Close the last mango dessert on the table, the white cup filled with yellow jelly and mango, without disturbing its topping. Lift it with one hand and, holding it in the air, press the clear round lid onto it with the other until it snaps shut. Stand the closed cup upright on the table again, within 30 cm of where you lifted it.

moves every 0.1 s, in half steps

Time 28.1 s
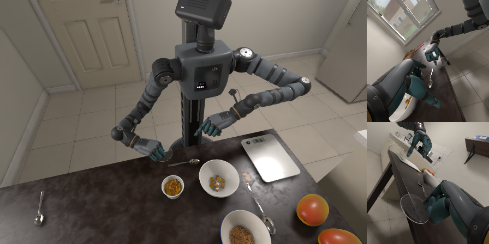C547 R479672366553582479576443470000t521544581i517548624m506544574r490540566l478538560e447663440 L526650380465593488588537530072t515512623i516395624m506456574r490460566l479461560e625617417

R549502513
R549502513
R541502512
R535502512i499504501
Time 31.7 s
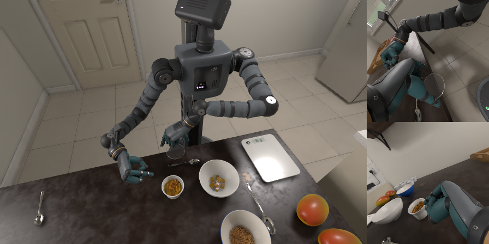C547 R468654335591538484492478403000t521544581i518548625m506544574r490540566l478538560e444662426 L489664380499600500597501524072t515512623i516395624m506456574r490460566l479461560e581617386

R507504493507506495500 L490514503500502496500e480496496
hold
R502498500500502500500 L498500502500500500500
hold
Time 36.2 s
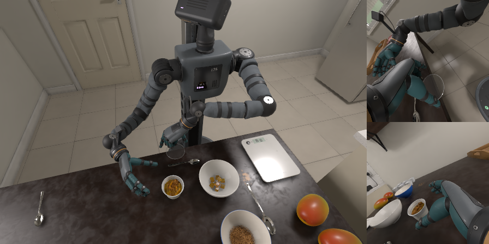C547 R469654334591537482489480403096t515488623i524615619m504606625r487607622l472604602e445663427 L488666380500600500597500524072t515512623i516395624m506456574r490460566l479461560e578617386

Ri501507496
R502500502i501507496 L502500502
R514508499i500506496 L504510502
R526520497i500507496 L506522503
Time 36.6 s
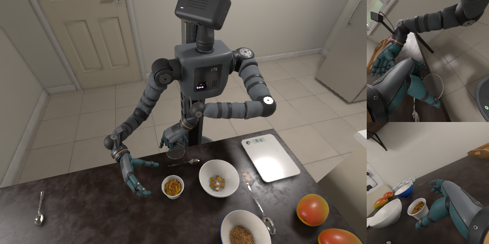C547 R471656334591537482489480403096t515488623i525624614m504606625r487607622l472604602e446663427 L488667380500600500597500524072t515512623i516395624m506456574r490460566l479461560e578617386

R537528494i500506496 L506524503
R541532492i501505496 L506522503
R541530492 L504518502
R539528492500502502500i501504496 L502516500
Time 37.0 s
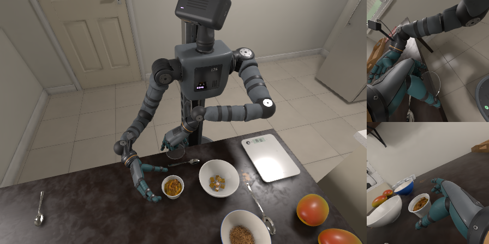C547 R480663331591537482489480403096t515488623i525630610m504606625r487607622l472604602e451666427 L489672380500600500597500524072t515512623i516395624m506456574r490460566l479461560e579620387

R535522494i500506495 L500512500
R530518497i500506495 L500508502
R524514497i500506495 L502504504
R522510498i501505495
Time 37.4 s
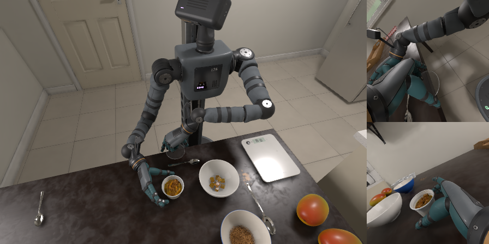C547 R486667330591537482489480403096t515488623i526637604m504606625r487607622l472604602e455667426 L489674380500600500597500524072t515512623i516395624m506456574r490460566l479461560e579621387

R518506500i501504496
R512504499i501504496
R506500501i500504495
hold
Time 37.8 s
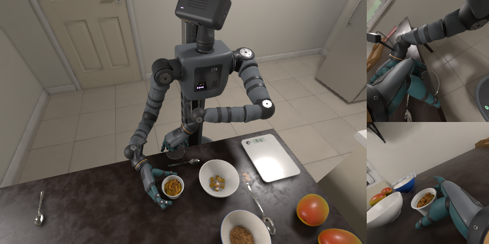C547 R488668330591537482489480403096t515488623i527642599m504606625r487607622l472604602e456668426 L489674380500600500597500524072t515512623i516395624m506456574r490460566l479461560e579621387

R502498502
Ri500501499
Lt500497501i500502501
Lt500492501i500508501
Lt500489501i500511501
Lt500489501i500512501
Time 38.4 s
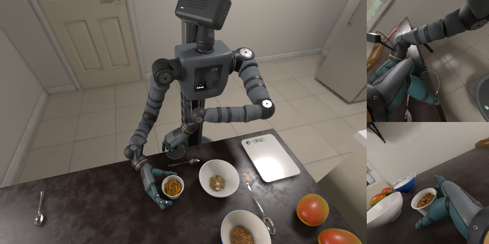C547 R488668330591537482489480403096t515488623i526643597m504606625r487607622l472604602e456668426 L489674380500600500597500524061t516505624i516403625m506456574r490460566l479461560e579621387

Lt499488500i499512500
Lt499494500i499506500
Lt500498500i500502500
Lt500497500i500504500m500500498r500500499l500500499
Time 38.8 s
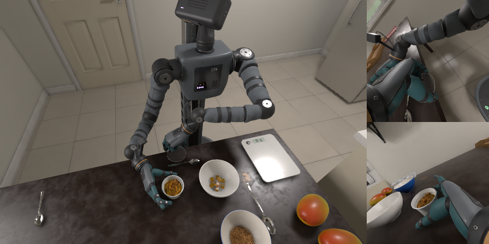C547 R488668330591537482489480403096t515488623i526643597m504606625r487607622l472604602e456668426 L489674380500600500597500524047t515496624i515412625m506456574r490460566l479461560e579621387

Lm500500497r500500498l500500498
Lr500500497
Lt499497500i500503500m500500498l501500498
Lt499497500r500499498
hold
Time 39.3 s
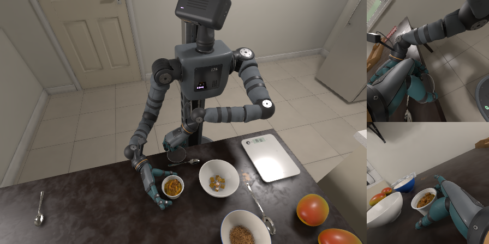C547 R488668330591537482489480403096t515488623i526643597m504606625r487607622l472604602e456668426 L489674380500600500597500524043t515494624i515415625m506456571r490459562l479461557e579621387

Lt500496500m500500499
Li500503500
Rt499501500m500494501r500498500
Rt497507501m500492501r499492502
Rt497519504m499492501r498492502
Rt498517503m499492500r497492502
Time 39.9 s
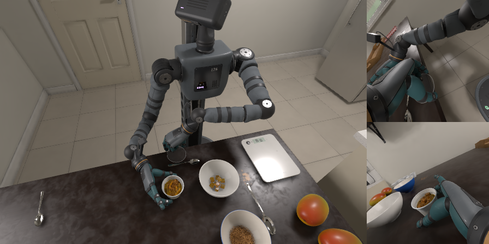C547 R488668330591537482489480403096t513492624i526643597m504600626r487603623l472604602e456668426 L489674380500600500597500524043t516494624i515415625m506456570r490459562l479461557e579621387

Rm499492500r499492501
Rm500492500r500492501
Rt500503500m500493500r500492501
Rt500505500m500494500r500492501
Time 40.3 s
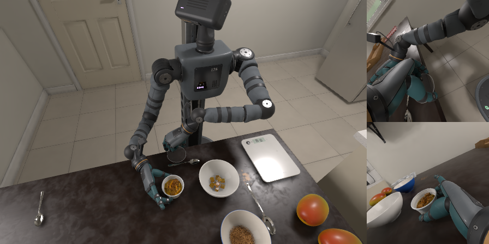C547 R488668330591537482489480403095t512507626i526643597m503590626r485592625l471604602e456668426 L489674380500600500597500524043t516494624i515415625m506456570r490459562l479461557e579621387

Rt501509501m500494500r500492500
Rt501515501m500494500r501492500
Rt501516500r501492500
Rt501515500m500493500r501492500
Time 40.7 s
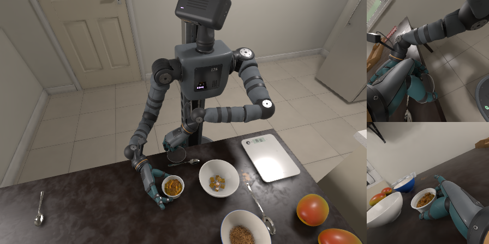C547 R488668330591537482489480403091t513511627i526643597m503590626r486583625l471604602e456668426 L489674380500600500597500524043t516494624i515415625m506456570r490459562l479461557e579621387

hold
Rm501492500
hold
hold
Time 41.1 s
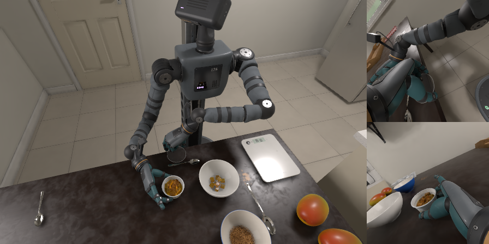C547 R488668330591537482489480403090t514511627i526643597m503590627r486582625l471604602e456668426 L489674380500600500597500524043t516494624i515415625m506456570r490459562l479461557e579621387

hold
hold
hold
hold
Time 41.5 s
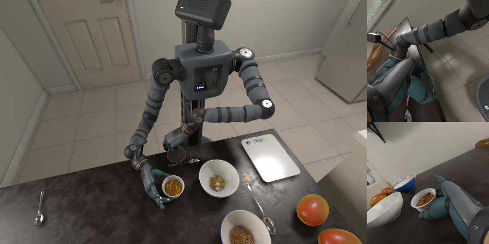C547 R488668330591537482489480403090t514511627i526643597m503589627r486582625l471604602e456668426 L489674380500600500597500524043t516494624i515415625m506456570r490459562l479461557e579621387

hold
hold
hold
hold
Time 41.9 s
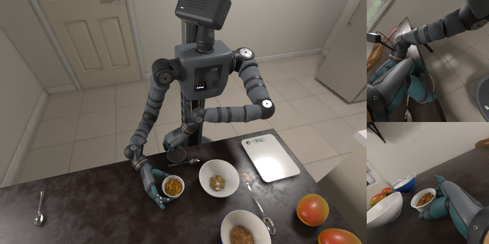C547 R488668330591537482489480403090t514511627i526643597m503589627r486582625l471604602e456668426 L489674380500600500597500524043t516494624i515415625m506456570r490459562l479461557e579621387

hold
hold
hold
hold
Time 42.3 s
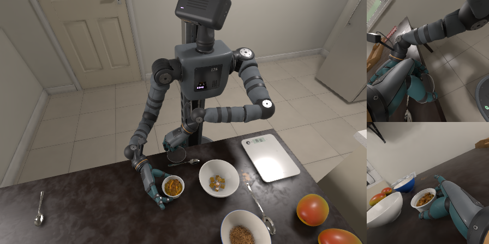C547 R488668330591537482489480403090t514511627i526643597m503589627r486582625l471604602e456668426 L489674380500600500597500524043t516494624i515415625m506456570r490459562l479461557e579621387

hold
hold
hold
hold
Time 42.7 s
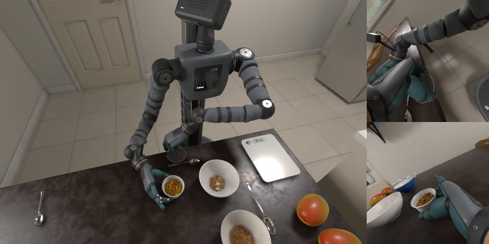C547 R488668330591537482489480403090t514511627i526643597m503589627r486582625l471604602e456668426 L489674380500600500597500524043t516494624i515415625m506456570r490459562l479461557e579621387

hold
hold
hold
hold
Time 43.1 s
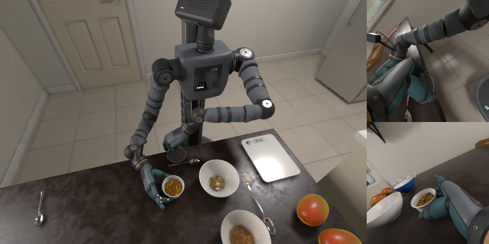C547 R488668330591537482489480403090t514511627i526643597m503589627r486582625l471604602e456668426 L489674380500600500597500524043t516494624i515415625m506456570r490459562l479461557e579621387

hold
hold
hold
hold
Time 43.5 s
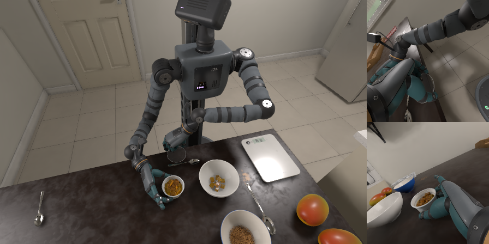C547 R488668330591537482489480403090t514511627i526643597m503589627r486582625l471604602e456668426 L489674380500600500597500524043t516494624i515415625m506456570r490459562l479461557e579621387

hold
hold
hold
hold
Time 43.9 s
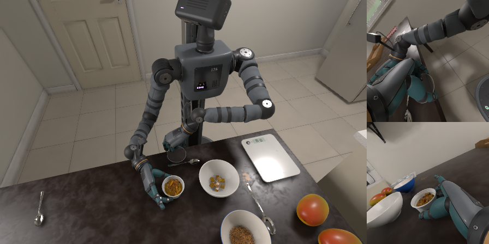C547 R488668330591537482489480403090t514511627i526643597m503589627r486582625l471604602e456668426 L489674380500600500597500524043t516494624i515415625m506456570r490459562l479461557e579621387

hold
hold
hold
hold
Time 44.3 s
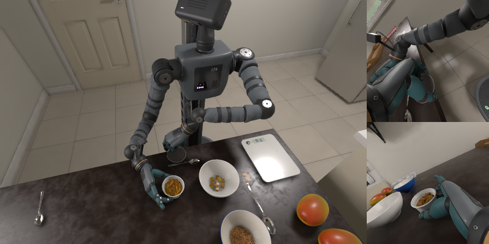C547 R488668330591537482489480403090t514511627i526643597m503589627r486582625l471604602e456668426 L489674380500600500597500524043t516494624i515415625m506456570r490459562l479461557e579621387

hold
hold
hold
hold
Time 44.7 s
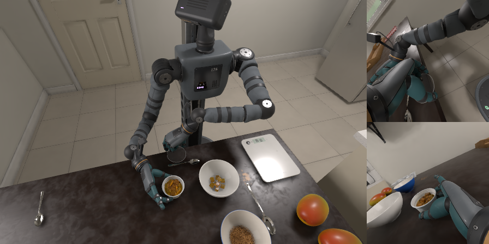C547 R488668330591537482489480403090t514511627i526643597m503589627r486582625l471604602e456668426 L489674380500600500597500524043t516493624i515415625m506456570r490459562l479461557e579621387

L499500506
L499498512
L498498518
L498500518
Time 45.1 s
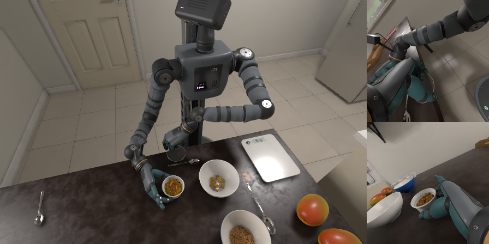C547 R488668330591537482489480403090t514511627i526643597m503589627r486582625l471604602e456668426 L488674381500600500597500524043t515493624i515415625m506456570r490459562l479461557e579622387

L498500516
L498500516
L499500514
L499498508
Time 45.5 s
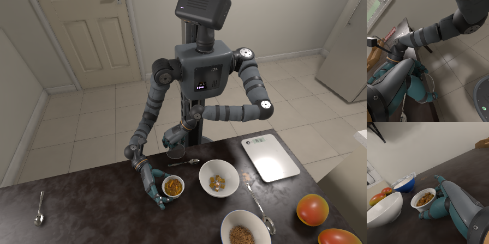C547 R488668330591537482489480403090t514511627i526643597m503589627r486582625l471604602e456668426 L488674384500600500597500524043t515493624i515415625m506456570r490459562l479461557e578622387

L500498504
hold
hold
hold
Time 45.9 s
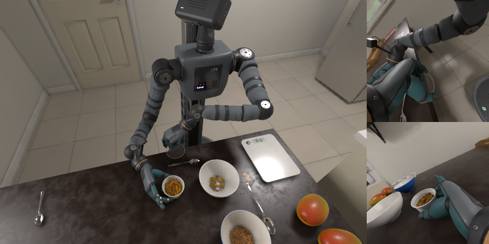C547 R488668330591537482489480403090t514511627i526643597m503589627r486582625l471604602e456668426 L487674385500600500597500524043t515493624i515415625m506456570r490459562l479461557e578622387

hold
hold
hold
hold
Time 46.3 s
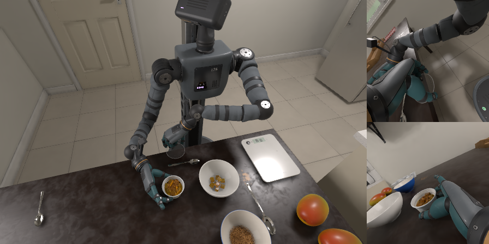C547 R488668330591537482489480403090t514511627i526643597m503589627r486582625l471604602e456668426 L487674385500600500597500524043t515493624i515415625m506456570r490459562l479461557e578622387

hold
hold
hold
hold
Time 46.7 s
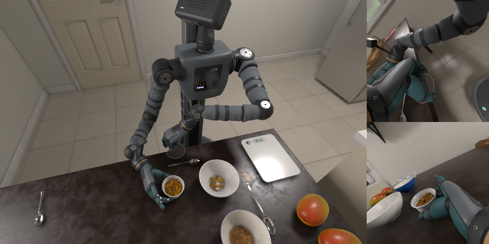C547 R488668330591537482489480403090t514511627i526643597m503589627r486582625l471604602e456668426 L487674385500600500597500524043t515493624i515415625m506456570r490459562l479461557e578622387

hold
hold
hold
hold
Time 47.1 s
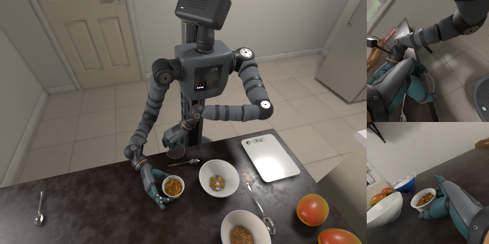C547 R488668330591537482489480403090t514511627i526643597m503589627r486582625l471604602e456668426 L487674385500600500597500524043t515493624i515415625m506456570r490459562l479461557e578622387

hold
hold
hold
hold
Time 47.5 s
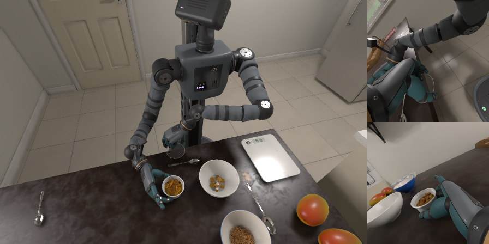C547 R488668330591537482489480403090t514511627i526643597m503589627r486582625l471604602e456668426 L487674385500600500597500524043t515493624i515415625m506456570r490459562l479461557e578622387

hold
hold
hold
hold
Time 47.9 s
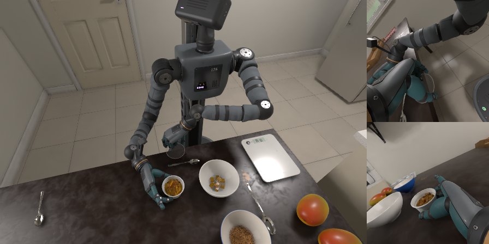C547 R488668330591537482489480403090t514511627i526643597m503589627r486582625l471604602e456668426 L487674385500600500597500524043t515493624i515415625m506456570r490459562l479461557e578622387

hold
hold
hold
hold
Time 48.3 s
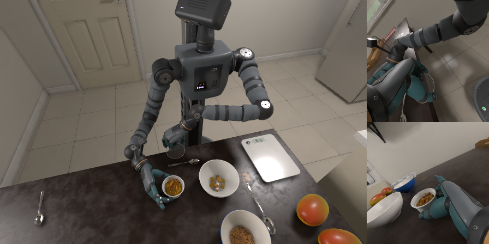C547 R488668330591537482489480403090t514511627i526643597m503589627r486582625l471604602e456668426 L487674385500600500597500524043t515493624i515415625m506456570r490459562l479461557e578622387

hold
hold
hold
hold
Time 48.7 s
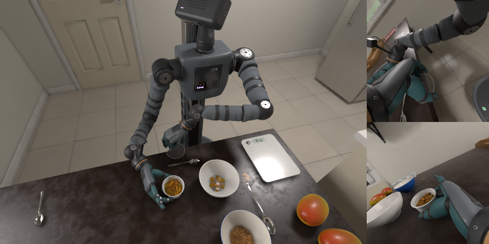C547 R488668330591537482489480403090t514511627i526643597m503589627r486582625l471604602e456668426 L487674385500600500597500524043t515493624i515415625m506456570r490459562l479461557e578622387

hold
hold
hold
hold
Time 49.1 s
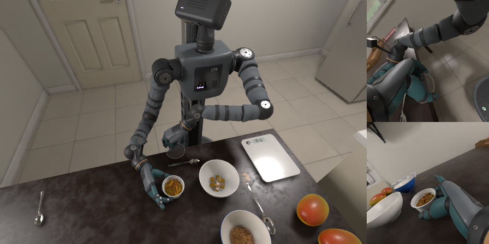C547 R488668330591537482489480403090t514511627i526643597m503589627r486582625l471604602e456668426 L487674385500600500597500524043t515493624i515415625m506456570r490459562l479461557e578622387

hold
hold
hold
hold
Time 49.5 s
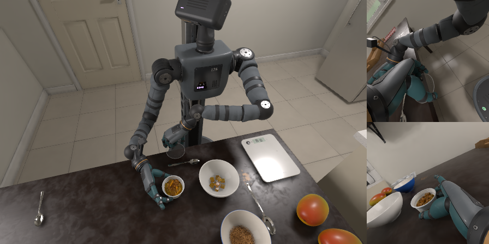C547 R488668330591537482489480403090t514511627i526643597m503589627r486582625l471604602e456668426 L487674385500600500597500524043t515493624i515415625m506456570r490459562l479461557e578622387

hold
L499500506
L499500508e500512504
hold
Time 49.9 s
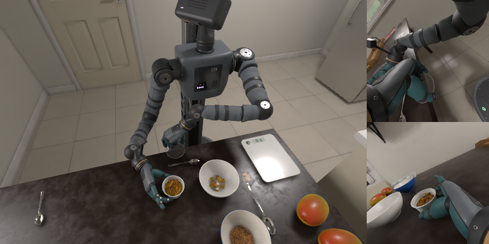C547 R488668330591537482489480403090t514511627i526643597m503589627r486582625l471604602e456668426 L487674385500600500597500524043t515493624i515415625m506456570r490459562l479461557e578623388

hold
hold
L502498502t501498500i500502500
Lt500499500i500501500
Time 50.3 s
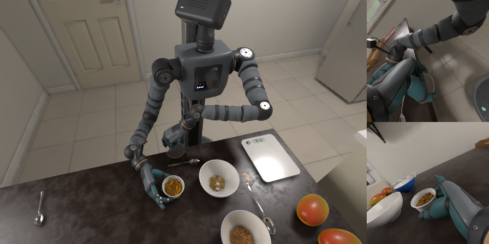C547 R488668330591537482489480403090t514511627i526643597m503589627r486582625l471604602e456668426 L487674385500600500597500524043t516493624i515415625m506456570r490459562l479461557e578624388

Lt500501500i500499500
Lt500502500i500498500
Lt500502500i500498500
Lt500503500i500497500
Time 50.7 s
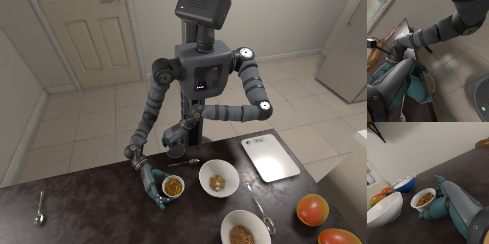C547 R488668330591537482489480403090t514511627i526643597m503589627r486582625l471604602e456668426 L487674385500600500597500524045t516495624i515414625m506456570r490459562l479461557e578624388

Lt500506500i500493500m500500501r500500501l500500501
Lt499511500i500488500m500500503r500500502l500500502
Lt499513499i500487499
Lt499508499i500491499m500500503r500500502
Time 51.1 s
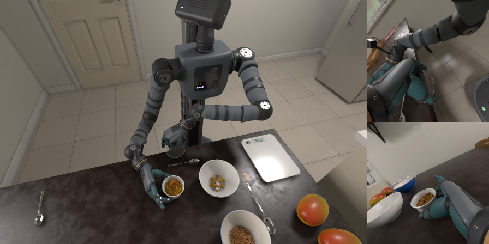C547 R488668330591537482489480403090t514511627i526643597m503589627r486582625l471604602e456668426 L487674385500600500597500524062t515506624i515402625m506456572r490459564l479461558e578624388

Ll500500501
Lt500501500r500501501
hold
Lr500500501
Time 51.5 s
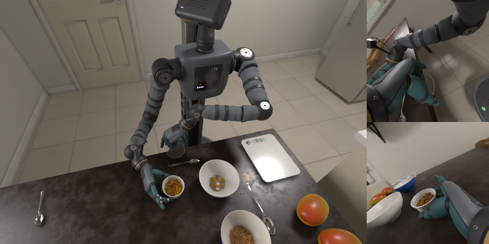C547 R488668330591537482489480403090t514511627i526643597m503589627r486582625l471604602e456668426 L487674385500600500597500524068t514510624i515397624m506456574r490460565l479461559e578624388

hold
hold
hold
hold
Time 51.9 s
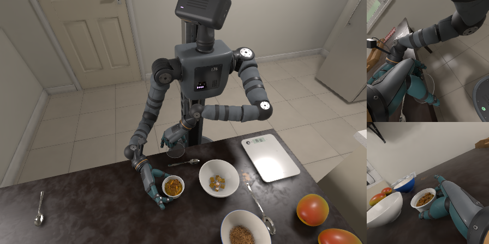C547 R488668330591537482489480403090t514511627i526643597m503589627r486582625l471604602e456668426 L487674385500600500597500524068t514510624i515397624m506456574r490460566l479461559e578624388

hold
hold
hold
hold
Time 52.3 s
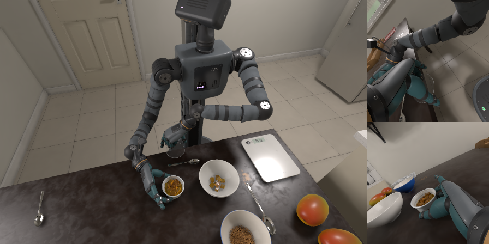C547 R488668330591537482489480403090t514511627i526643597m503589627r486582625l471604602e456668426 L487674385500600500597500524068t514510624i515397624m506456574r490460566l479461559e578624388

hold
hold
hold
hold
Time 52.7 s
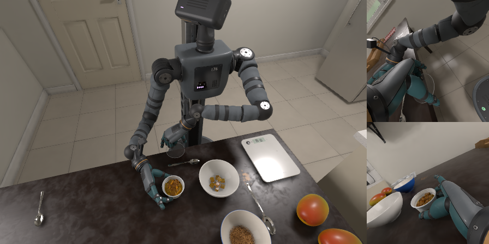C547 R488668330591537482489480403090t514511627i526643597m503589627r486582625l471604602e456668426 L487674385500600500597500524068t514510624i515397624m506456574r490460566l479461559e578624388

L502500496
L505500490
L506498485
L506498483
